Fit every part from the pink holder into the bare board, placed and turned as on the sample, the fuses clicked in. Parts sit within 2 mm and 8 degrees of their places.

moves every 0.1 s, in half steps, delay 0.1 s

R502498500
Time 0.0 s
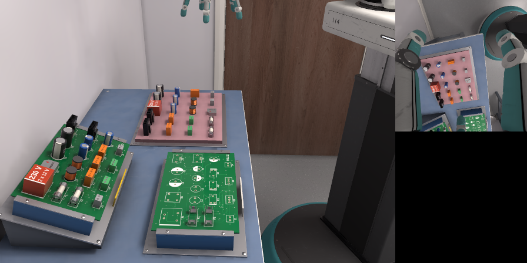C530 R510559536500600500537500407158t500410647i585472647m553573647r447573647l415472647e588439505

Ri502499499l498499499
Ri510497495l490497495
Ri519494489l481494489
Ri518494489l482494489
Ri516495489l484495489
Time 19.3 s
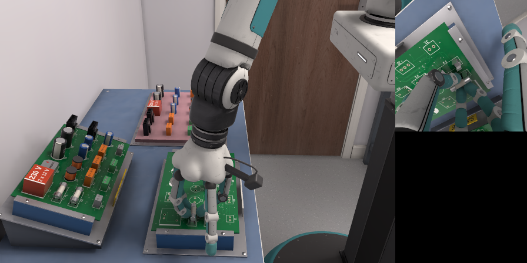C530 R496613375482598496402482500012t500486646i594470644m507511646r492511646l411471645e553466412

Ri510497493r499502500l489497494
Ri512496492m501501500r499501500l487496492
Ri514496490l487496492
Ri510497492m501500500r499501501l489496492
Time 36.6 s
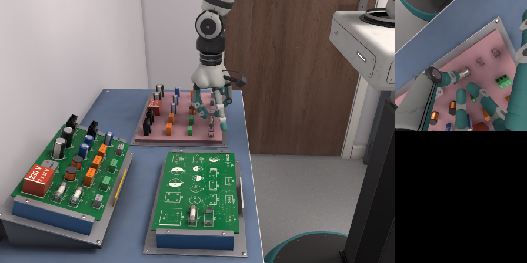C530 R507616478500600500400500504020t500482647i612463629m510515647r490515647l387464629e546460469

R504510500
R504520500
R503522501
R501518502
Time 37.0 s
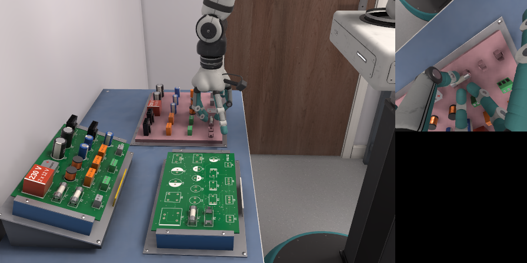C530 R507620478500600500400500504020t500482647i612463629m510515647r490515647l387464629e544462470

R503510501
R502502499
hold
Rt500502500m499498500r501497499
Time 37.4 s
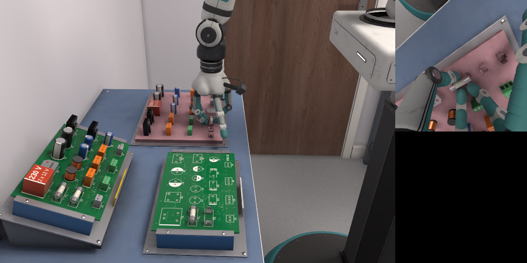C530 R507621478500600500400500504020t500482647i612463629m510515647r490515647l387464629e543463470

Rt500505500m497496500r503495499
Rm497496500
Rt500505500m497495500r503496500
Rt500500499m497495500r503496500
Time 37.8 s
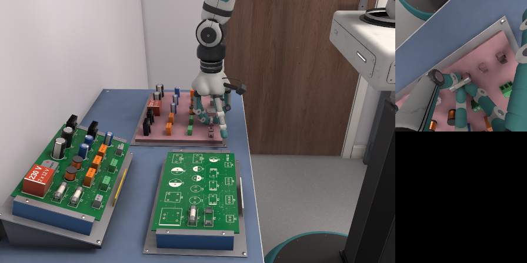C530 R507621478500600500400500504011t500486647i612463629m508511647r492511647l387464629e543463470

Rt500500499m500499499r503496500
Rr504495499
Rr505494501
Rt500503498m497495498r502496497
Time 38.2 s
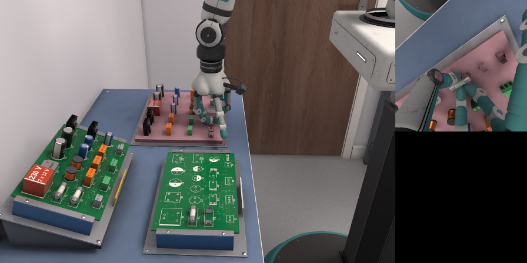C530 R507621478499600500400499504010t500485647i612463629m508511647r494508648l387464629e543463470

Rt500509495i497501503m493492496r505494494l503501502
Rt500514492i495502505m491488493r507490490l506502505
Rt500514492i494502505r508489490l506502505
Rt500512493i494502505m492489492r508489491l506502505
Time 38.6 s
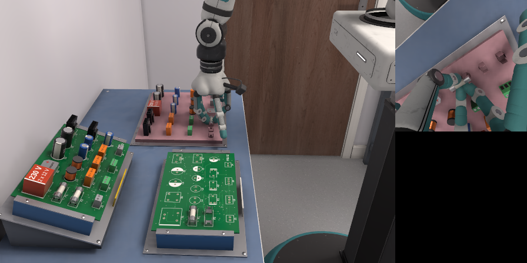C530 R507621478500600500400500504006t500487646i608465633m506509646r494508647l392465633e543463470

Ri494502505l506502505
Ri494502505r508489492l506502505
Ri494502504l506502504
Ri494502504l507502504
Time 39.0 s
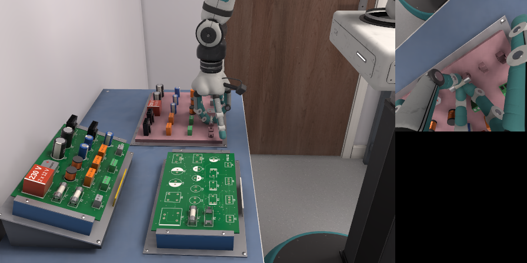C530 R507621478500600500400500504006t500487645i602467638m506509646r494508647l398467638e543463470

R503496501i494502504l505501503
R503478501i494502504l506502503
R502460495l506502503
R501446470501502502500
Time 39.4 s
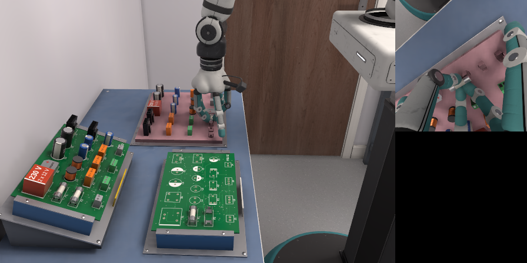C530 R507617478500600500400500504006t500487645i595469643m506508646r494508647l406470643e545460469

R500446440501502504500i499500500r509489492l505501502
R499460415500500506500
R497478400498498507500
R498488396498500507500i498501501r509490492
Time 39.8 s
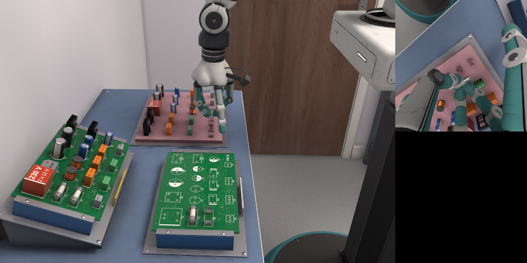C530 R507609461495600500400495505006t500487646i593469643m506508646r494508647l411471645e551453458

R498492396498500507500
R498494396498500507500
R499494395498500507500
R498494396499500509500i498501501
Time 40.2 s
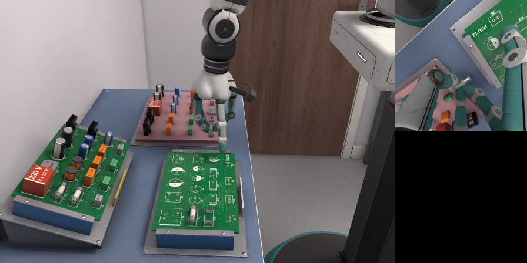C530 R506608437490600501401490505006t500487645i592470644m506508646r494508647l411471645e553452445

R498494396499500509500
R499494395498500507500
R500494397498500507500
R498494397498500507500
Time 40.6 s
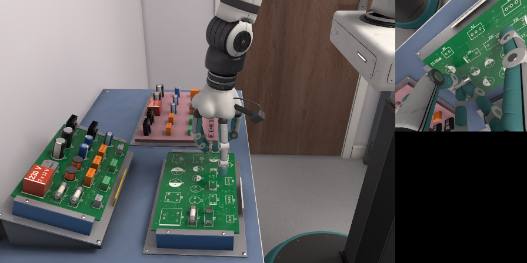C530 R505607417485599501401485505006t500487645i590471645m506508646r494508647l411471645e555453435

R498494396498500507500
R498494396498500507500
R498496397498500507500
R499504399498500507500
